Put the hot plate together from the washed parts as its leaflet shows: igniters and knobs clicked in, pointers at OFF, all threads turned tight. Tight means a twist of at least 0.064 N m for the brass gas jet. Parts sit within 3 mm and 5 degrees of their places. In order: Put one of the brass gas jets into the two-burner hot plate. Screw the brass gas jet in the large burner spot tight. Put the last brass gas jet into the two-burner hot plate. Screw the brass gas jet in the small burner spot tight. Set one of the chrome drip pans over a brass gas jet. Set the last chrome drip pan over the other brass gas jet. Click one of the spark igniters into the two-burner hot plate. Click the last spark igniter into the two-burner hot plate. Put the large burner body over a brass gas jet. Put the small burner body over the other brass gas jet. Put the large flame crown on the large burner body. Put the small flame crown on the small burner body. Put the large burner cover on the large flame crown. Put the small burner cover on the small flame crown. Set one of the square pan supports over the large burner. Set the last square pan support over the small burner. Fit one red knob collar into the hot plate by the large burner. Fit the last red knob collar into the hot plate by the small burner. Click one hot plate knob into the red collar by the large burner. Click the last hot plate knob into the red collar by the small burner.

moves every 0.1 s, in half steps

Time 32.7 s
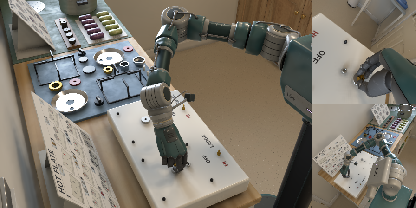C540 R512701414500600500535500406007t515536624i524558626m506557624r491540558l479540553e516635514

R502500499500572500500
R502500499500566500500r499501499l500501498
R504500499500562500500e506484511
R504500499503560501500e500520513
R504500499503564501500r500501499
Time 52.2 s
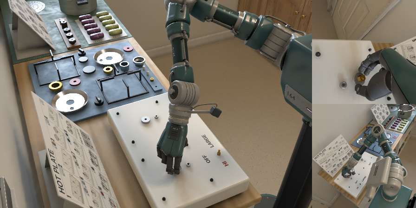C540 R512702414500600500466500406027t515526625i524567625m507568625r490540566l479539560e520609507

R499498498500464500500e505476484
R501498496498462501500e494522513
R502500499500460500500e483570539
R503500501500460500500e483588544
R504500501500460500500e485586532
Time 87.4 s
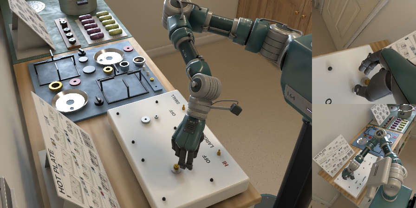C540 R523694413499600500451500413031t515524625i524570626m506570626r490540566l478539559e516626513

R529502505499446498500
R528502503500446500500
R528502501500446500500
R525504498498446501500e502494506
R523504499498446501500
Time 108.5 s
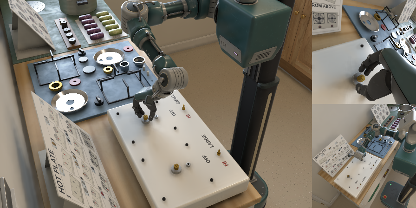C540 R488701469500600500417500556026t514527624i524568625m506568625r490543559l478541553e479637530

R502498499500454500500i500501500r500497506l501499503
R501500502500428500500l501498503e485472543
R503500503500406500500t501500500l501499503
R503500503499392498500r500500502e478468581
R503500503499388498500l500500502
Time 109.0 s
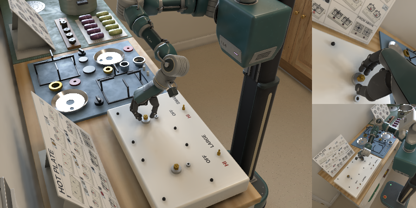C540 R488701470500600501402500482027t515526624i524568625m506567626r490540565l479539558e475630542

R503498501497388499500r500500501e483482602
R503498501497390499500l500500501
R502498499497394499500e495492594
R502500499497400499500
R499498498497410499500e505480553
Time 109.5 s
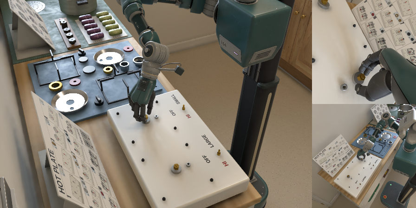C540 R488701470499600501458501409027t515526624i524568625m506567626r490540566l479539559e472626566

R500498500497426499500
R499498498497436499500
R499498498499440498500
R499498496499442498500
R501500497499442498500e492552513
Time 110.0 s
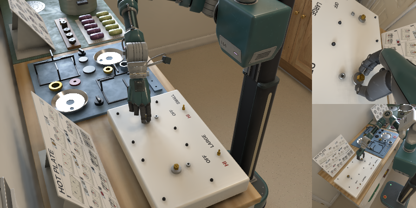C540 R487701470500600501509501400027t515526624i524568625m506567626r490540566l479539559e473622570

R502500499498442501500e489588512
R502500499498438501500e491602505
R502500499500424500500e496598480
R501502497500408500500
R503500497500396500500
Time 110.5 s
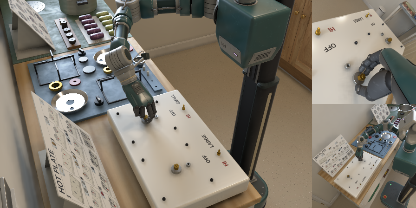C540 R487701470500600500574500432027t515526624i524568625m506567626r490540566l479539559e471645567

R503496495500390500500t500501500i500499500m500498500
R503498497500388500500t500502500e511508393
R503500497500388500500t500507499i500497500m500496499r500500499l500501499
R501500497501388502500t499500500i501500500m500499500r500500501l500500501e524486393
R503500497501390502500t500500501i500499500l500500501
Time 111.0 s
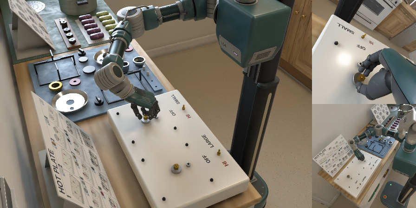C540 R487701470501600499597499526021t515529624i524566625m506564625r490540566l479539559e475647542

R501496497501424502500t500498500m500501500r500500501
R502498499503466503500
Ri500499500
hold
R502500499
hold
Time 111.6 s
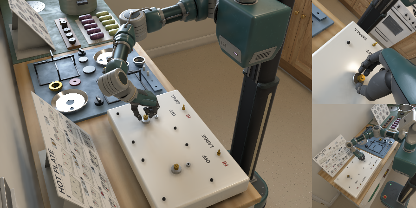C540 R487701470500600500587500549022t515528624i524565625m506565625r490540567l479539560e478646533

R504500499500506500500t500503500i500496500m500496500
R504500499500518500500i500495500m500495500
R504502501500526500500t500504500i500495500m500495500
R503502501500522500500t500503500i500495500m500495500
R502500499500514500500t500503501i499500500m500495500
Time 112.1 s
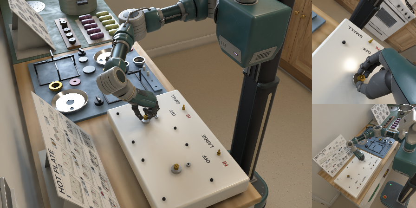C540 R487701470500600500593499536013t515532624i524560626m506560625r490540567l479539560e477647536

R501500497501510502500t500503501i500501500m500500499
R502500499501510502500t500504500m500501499
R502500499500512500500t500506500e497496511
R503500501500520500500t500503500i500499500
R503498501500534500500t501506498i499496499m500497499r500500499l500500499
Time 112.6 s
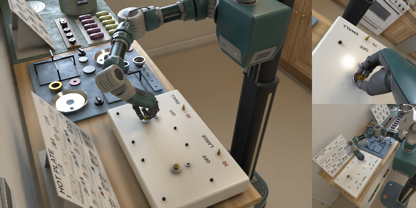C540 R487701470500600500597500524011t515536625i524562626m507561625r490540567l479539560e476647539

R504500501500556500500t502511496i499493498m499493498r500500497l501500497
R504500501500588500500t503516494i498491497m499492497e483502582
R503500501501610502500r500500497l501501497
R503500503501620502500t503516494i498491497r500500497l501500497
R504500501498616501500r500500497e494480603
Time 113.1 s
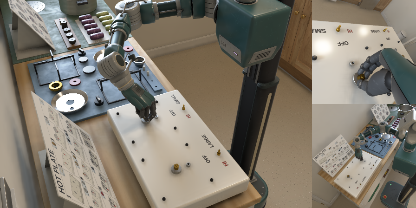C540 R487701470499600501585501447007t514537624i523560625m506558624r490540562l479540556e472647560

R504498501498600501500r500500497l500500498e498460577
R504498501498588501500r500500497l500500498
R504498499500580500500e502448533
R506498498500574500500r500501497l500501498
R506500498500570500500e502478512
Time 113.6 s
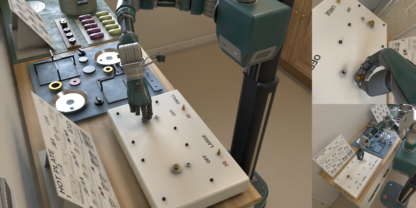C540 R487701470500600500521500402007t514537624i523560625m506557624r491540558l479540553e472635573

R506500500501570502500e501504508
R506500500503574501500r499501499l500501499
R506500498503580501500
R504500499501586502500
R504500499501598502500r500502499l500501499
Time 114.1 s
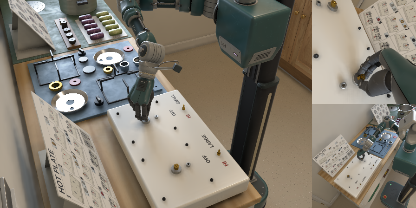C540 R487701470500600500454500411007t514537624i523560625m506558624r490541557l478541551e472637570

R503500497503612501500
R503500495503622501500e507518386
R503500495503624503500
R503500497503622503500e522492381
R501498497504622501500
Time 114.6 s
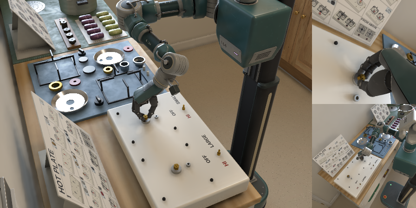C540 R488701470501600499401500486007t514537624i523559625m506557624r490543556l478542550e474641544

R501498497504624501500
R499498498503618501500t504513496i499493498m500496499
R499498498503576501500t502505499i500497500m500499500
R502498499503526501500t500499500i500501500m500501500
R502498499502498499500
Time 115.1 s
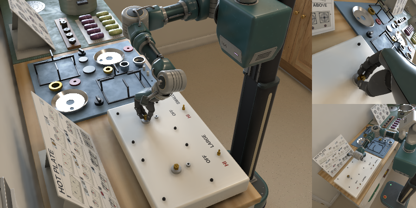C540 R488701469500600499426500567008t513536624i524559626m506558625r490543556l478542550e479642529

R502498499502490499500t501498500i500502500m500502500
R503498501502490499500t501498500i500503500m500502500
R503500501500490500500t501494500i500505500m500505500r500500501l500500501
R503500501500490500500t501492500i500506500m500508500r500498504l500498504
R503498501500486500500t501494500r500499503l501497504
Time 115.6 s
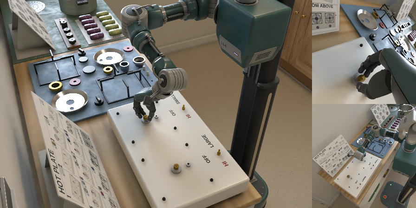C540 R487701470500600500420500560020t514529624i524565626m506564625r490542557l478541552e479641530

R504498501500470500500r500498506l500499503
R504500501500450500500t501499500m501501501l501498503e513368500
R503500501500424500500r500500504l501498503
R499494503500404500500r500500502l501499503e494412552
R503502503501390497500r500500502
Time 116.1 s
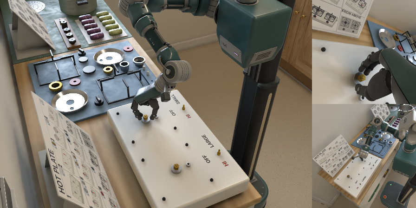C540 R488701469500600500401500510027t515526624i524567626m507568626r490541564l479538557e479621535

R501500504499388498500r500500502e478478594
R501500504499388498500r500500502l500500501
R503496501497388499500e486488606
R502498499497390499500l500501501
R502498499497396499500e500484571
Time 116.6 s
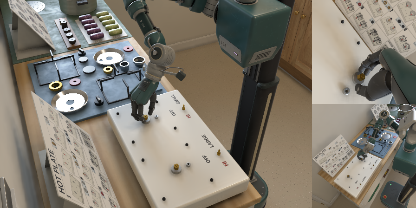C540 R488701470500600501439501421027t515526624i524567626m507568626r490540566l479538559e475617560

R499498498497416499500
R499498496497438499500e509470514
R501500497497452499500e516456491
R501498497498458501500
R499496498498460501500e505486496
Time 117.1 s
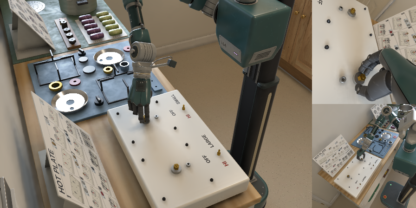C540 R488701470500600500493500400027t515526624i524567626m507568626r490540566l479539559e478607562

R499498498500458500500e484542522
R500502500500452500500e469592542
R503502501500448500500e470614544
R504500501500446500500e478610530
R506500498500442500500e486608509
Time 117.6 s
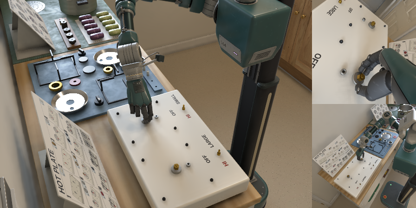C540 R487701470500600500535500406027t515526624i524567626m507568626r490540566l479539559e472627569

R503500497500422500500
R501500497500404500500e498592448
R501500496499392498500
R501502497499388498500t500502500i500498500m500498500e507530401
R503500497498386501500t501505499i500497499m500497499r500500499
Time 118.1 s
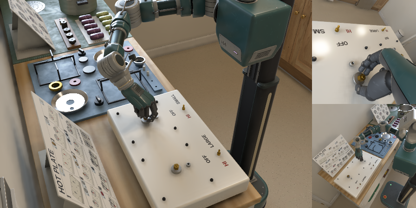C540 R487701470501600500593499464026t515526624i524567626m507567626r490540566l479539559e472646555

R503496497499386503500t500502500i500498500m500498500r499500500
R503496497501386502500e528494392
R503498497503394501500
R503500497503432503500
R502500499r501500500
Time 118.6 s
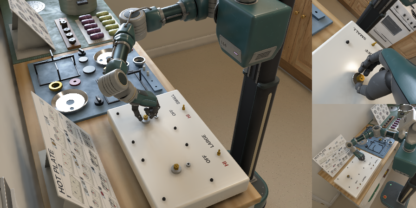C540 R487701469502600500586499551022t515528624i524565626m507565626r489540566l479539559e478645533

R499500503501496504500
hold
R502500499501498502500t500503500i500496500m500496500
R501498497501488502500t500505500i500494500m500494500
R501498497500478500500t500505500i500494500m500494500e508490479
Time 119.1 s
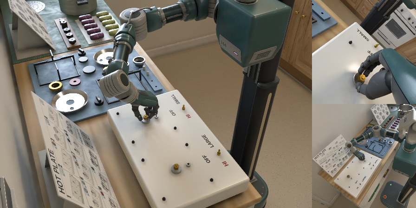C540 R487701470500600500583500555017t515530625i524562626m507562626r490540566l479539559e478645532

R502500499500486500500t500505500i500494500m500499500
R502500499500500500500t500505500m500499499
R500500500500508500500t500505500i500499499
R502500499500510500500t500501500i499498499m500498499
R502500499501512502500t501505498i499494498m499494498r500500499
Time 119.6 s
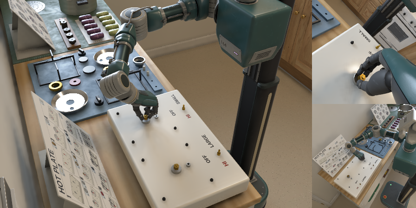C540 R487701470501600500582499557010t515536625i524559626m507562626r490540566l479539559e479644531

R504500499501516502500t501510496i498491498m499492497r500500497l500500497
R502498499500530500500l501500497
R502498499500548500500t501511496r500500497
R503500501498578501500i498492497r500500497l501501498e478508562
R503500501499602503500t502512496i498491497m500493497l500500498
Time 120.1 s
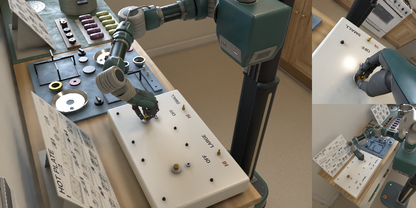C540 R487701470500600501595500531007t515537624i524557626m506560625r491540563l479539556e475645540

R503498501500614500500t502513496r500500497l500500498e477502602
R502500499500618500500t503514495i498490496m500492497r499500497l500500498
R502500499500616500500l500501498e489486602
R502500499499612503500r500501497l500501498
R502498499498598501500r500501498l500501498
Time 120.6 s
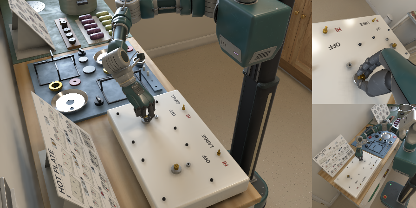C540 R487701470500600501569501428006t515537624i524556626m506559625r490540558l479541553e471643566

R502498499498582501500
R502500499500574500500t501515495r500501499l500501499e504428524
R502498499501570502500
R502498499501564502500e504454507
R502500499501562502500r499501499e500514506
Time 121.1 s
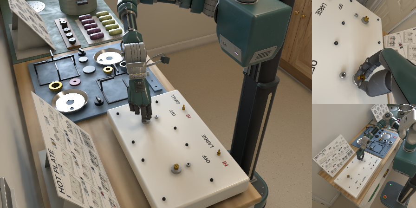C540 R487701470500600500509500400006t515537624i524556626m506559625r490542556l478542551e472629572

R502500499502564499500e496550508
R502500499500576500500e496566495
R502500499501588502500
R502500499501598502500e496524444
R501500497503608501500
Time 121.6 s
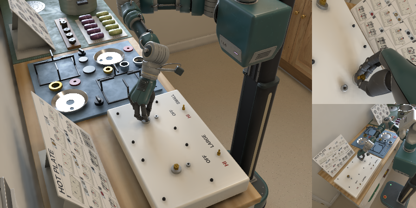C540 R488701470500600500441500419006t515537624i525556626m506559625r489542556l478542551e471640567

R501500497503614501500
R499500498503618501500e512516389
R502500499503618501500e519496386
R502500499503618501500m500495498r500501500
R500500500503618501500
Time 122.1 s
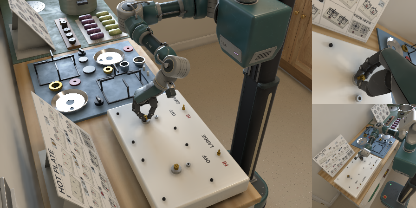C540 R488701470501600499401501511006t514536624i524556625m506558625r490543556l478542551e475643541

R500500500503618501500
R500498500503594501500t502509497i499495498m500497498
R501498502503546501500t500501500i500499500m500499500r500499500
R501498502500508500500t501499500i500501500m500501500
R501500502500492500500t501499500i500502500m500501500
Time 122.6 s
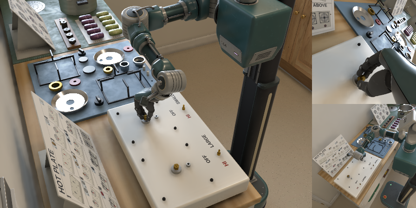C540 R487701469500600500426500567008t514535625i525556626m506559626r490542556l478542551e479642529

R501500502500490500500t501499500i500503500m500502500
R503500501500490500500t501498500i500503500m500503500
R503500501500490500500t501493500i500510500m500508500r500499502l500499501
R502500499500488500500t501491499i499510500r500499506l501498505
R502498499500478500500t500494500i499507500r500499506l500499503
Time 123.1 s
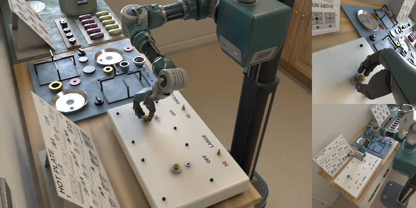C540 R487701470500600500419500559023t515528625i525566625m506567625r490541559l478541553e479641530

R503498501500462500500t500498500r500499503l501498503
R504500501500438500500r500500502l501498503e508368510
R503500501499412498500r500500502e507352527
R501494504500394500500r500500502l500500502
R504500505501386497500r500500502l500500501e479474589
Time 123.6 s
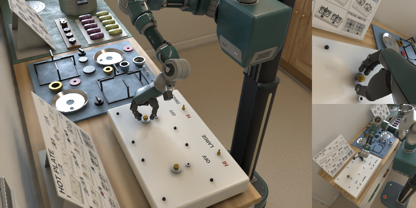C540 R488701470500600500400500500028t515526625i524568625m506568625r490540564l479538558e478620538

R499500504499386498500r500500502l500500501
R501500502497386499500l500500501e484488604
R502498499497388499500
R504498499497394499500l500501501e497486581
R502498499497404499500
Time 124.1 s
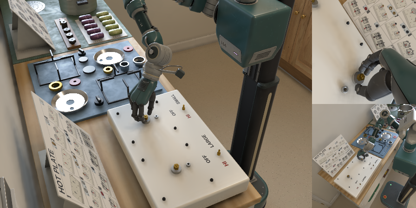C540 R487702471500600501447501415027t515526625i524568625m506568625r490540566l478539559e475616561

R499498498497428499500
R499498496497450499500e511468503
R501498497499460498500e517454482
R501498497500462500500
R499498498498464501500
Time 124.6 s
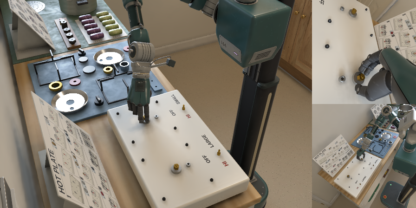C540 R487701471500600501491501400027t515526625i524568625m506568625r490540566l478539560e478606562

R499500498498462501500e483544525
R502500499500454500500e467600547
R503500501500446500500e467626547
R503500501500442500500e477620526
R504500499500436500500e486610502
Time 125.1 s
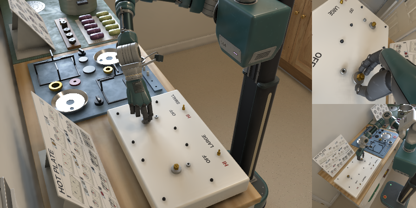C540 R487701471500600500537500407027t515526625i524568625m506568625r490540566l478539560e472628569

R503500497500420500500
R501500497500402500500
R503500497497390499500
R503500497499386498500t500503500i500497500m500497500e509526398
R503500497500384500500t500505499i500498499m500498499
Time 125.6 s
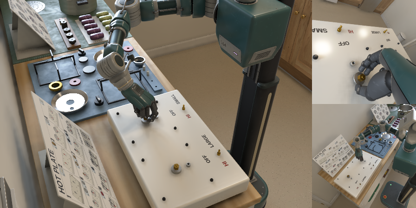C540 R487701470501600500591499459027t515526625i524568625m506568625r490540566l478539560e472644554

R503498497501384502500t500502500i500498500m500498500e523498385
R503500497501386502500
R501498497501394502500e530490406
R502500499501430502500
hold
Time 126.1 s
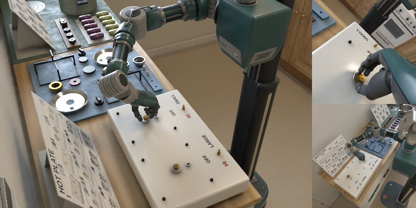C540 R487701470502600499583499555022t515528624i524565625m506566625r490540566l478539560e478643532

R500498500
hold
R502500499
hold
R502500499501504502500t500505500i500495500m500495500
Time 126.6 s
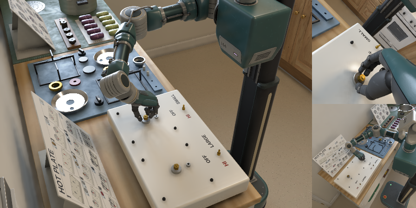C540 R487701470500600500582500557022t515528625i524565625m506566625r490540566l478539560e478643531

R504500499501512502500
R504500499500516500500t500505500i500494500m500495500
R503500501500514500500t500505500i500494500m500494500
R502498499500510500500t500505500i500499500m500494500
R502498499500508500500t500505500m500500499
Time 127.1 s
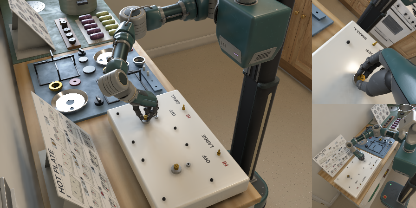C540 R487701470500600500588500547009t515535625i524559626m506560627r490540566l478539560e478644533

R502500499500510500500t500503499i499496499m500497498
R502500499500512500500t501508497i499492498m500494497r500500498l501500498
R504500499501522502500t502513495i498489497m500490496r500500497e496496512
R502500499501538502500t501510496i498492497m500493497l501500497
R502500499500562500500r500500497
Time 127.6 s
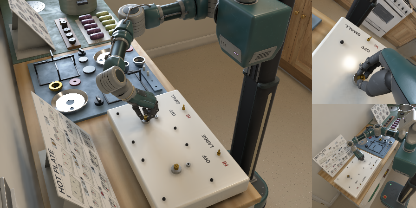C540 R487701470500600500595500531007t515536624i524557626m506558625r490540563l479539557e476643537

R503500501500590500500t501511496r500500497l501500498e479506583
R503500501500608500500t501513496m500494498l501500498
R503498501501614502500t502514495i498492497m500493497r500500497l500500498e484490604
R503500501501614502500t502515495l500500498
R503500501499614503500i498491497r500501497l500500498e495460592
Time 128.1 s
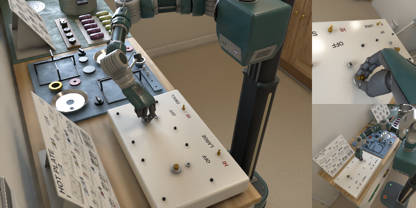C540 R487701470500600501576501435007t515536624i524557625m506558625r490540559l479539554e472642561

R503498501498604501500l500501498e501438567
R502498499498584501500
R502500499500570500500r500501498l500501499
R502500499500564500500
R503500501500560500500
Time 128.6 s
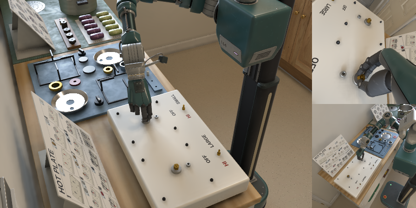C540 R487701470500600500515500401007t515537624i524558626m506558625r490542556l478541552e473626570

R504500501500558500500r499502499l500501499e504478499
R504500501503558501500e497520503
R504500501502562499500e492556507
R504500499503580501500e489574493
R504500499501598502500
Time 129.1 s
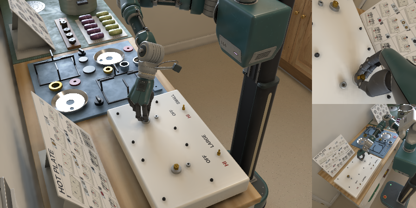C540 R487701470500600500455500411006t515537624i524558626m506559625r490543556l478542551e472632570

R504500499501610502500
R503500497501614502500e501518407
R503500497503614501500e510502389
R501498497503614501500
R501498497503614501500
